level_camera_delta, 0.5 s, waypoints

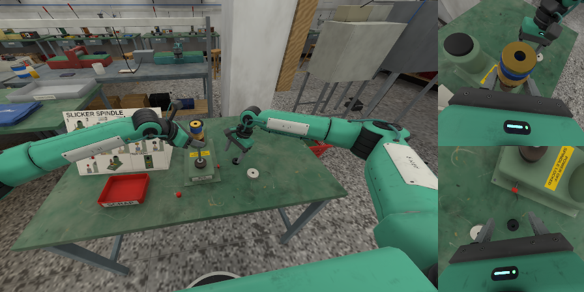R 65 519 494, -28 96 -6, -64 -14 75, 76. L -86 398 459, 59 67 44, 59 0 -81, 53. Base. Head -9 43. Camera 610, 0 68 73, 100 0 0

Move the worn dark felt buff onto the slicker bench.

R480469477486560525500 L499500501500500500490 B500500500
